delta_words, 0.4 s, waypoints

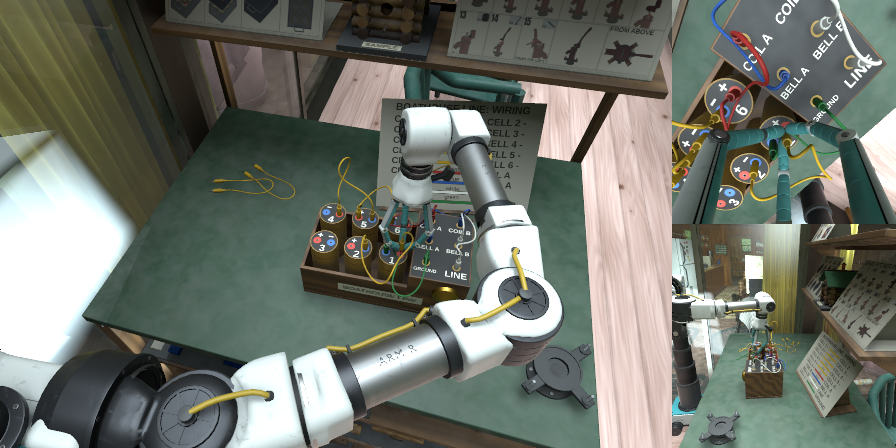R 119 802 576, -5 99 -11, -9 -11 -99, 6, tips 0 -6 199, 9 4 200, -11 6 200. Base. Camera 992, -3 78 62, 100 3 0

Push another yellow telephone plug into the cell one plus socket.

R down 10 near 2 tipaway 0 close 6t500506498i489495496m511494496 B500500500
